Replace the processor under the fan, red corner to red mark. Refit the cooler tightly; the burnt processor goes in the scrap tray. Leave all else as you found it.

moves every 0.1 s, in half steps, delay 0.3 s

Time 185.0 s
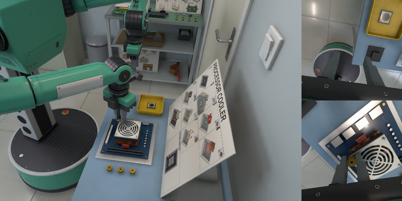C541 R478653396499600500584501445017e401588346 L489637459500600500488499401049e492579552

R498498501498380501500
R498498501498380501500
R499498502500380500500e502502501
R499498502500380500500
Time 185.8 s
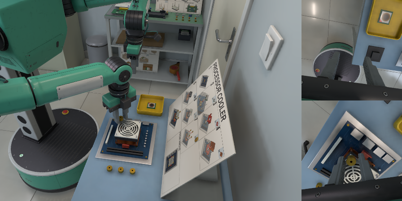C541 R478653396500600500567500574027e401589346 L489637459500600499488499401049e492578552

R498498501501380502500
R498498501500382500500
R498498501498380501500e502502501
R499498502498380501500
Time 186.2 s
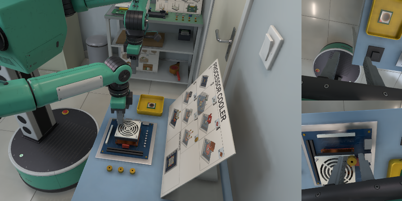C541 R478653396500600500488500599027e401590346 L489637459500600500488499401049e492578552

R499498502500382500500
R499498502501380502500
R498498501499380502500
R498498501499380502500e502500501
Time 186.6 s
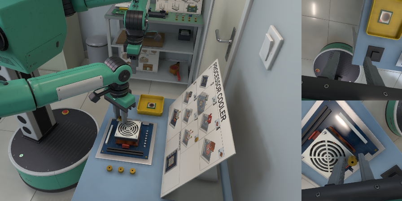C541 R478653396500600499417501556027e401590346 L489637459500600499488499401049e492578552

R498500501500380500500
R499498502500382500500
R497500503499382502500
R499498502499380502500
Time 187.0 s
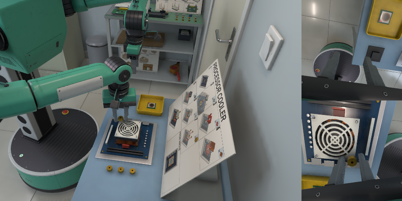C541 R478653396500600500404500473027e401591346 L489637459500600500488499401049e492578552

R500498500500380500500e506498505
R500496500500380500500
R498496501498390501500
R498496501498428501500
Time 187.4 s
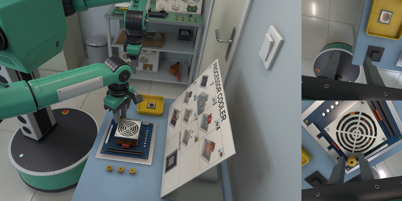C541 R478653396500600500457500410027e401592346 L489637459500600500488499401049e492578552

hold
hold
R499498502500500500500
hold
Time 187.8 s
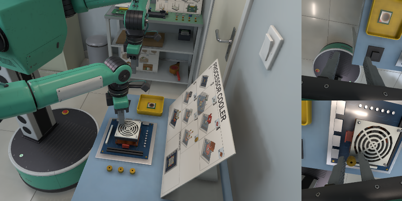C541 R478653396500600500528500404027e401592346 L489637459500600499488499401049e492579553

R499498502500508500483
R499500502500548500500
R499500502502592499500
R499500502502614499500
R499500502500618500500e502498501
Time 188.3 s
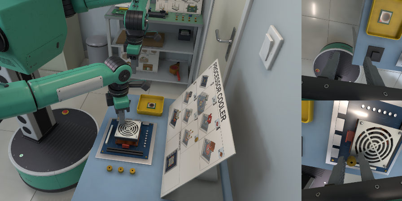C541 R478653396500600500528500404021e401592346 L489637459500600499488499401049e492579553

R499500502499620498493
R499500502499620498500
R499500502499618498500e503496503
R499500502501618498500
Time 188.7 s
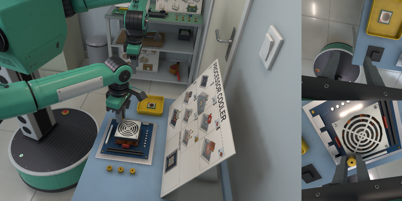C541 R478653396500600500456500410017e401592346 L489637459500600500488500401049e492579552

R499500502501620498500
R499500502501620498500
R501500504501618498500
R501500504499618498500e502496501
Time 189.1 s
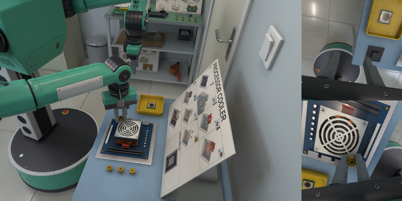C541 R478653396500600500403500474017e401591346 L489638459500600499488499401049e491580552

R501500504499620498500
R501500504499620498500
R501500502499620498500e503494503
R501500502499620496500
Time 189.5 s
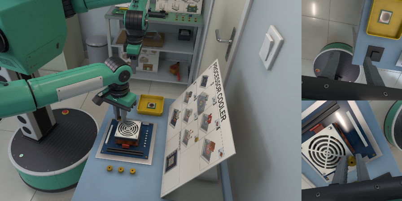C541 R477653396499600500417499556017e401591346 L489637459500600500488500401049e491579552

R502500501499620496500
R502500501499620498500
R502500501499618498500
R502500501499620498500
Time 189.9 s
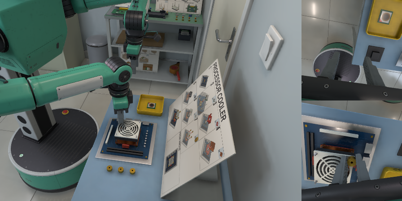C541 R477653396499600500489500599017e401589346 L489637459500600500488499401049e491579552

R502500499499620498500e502494501
R502500499499620498500
R502500499499620496500
R502500499499618498500
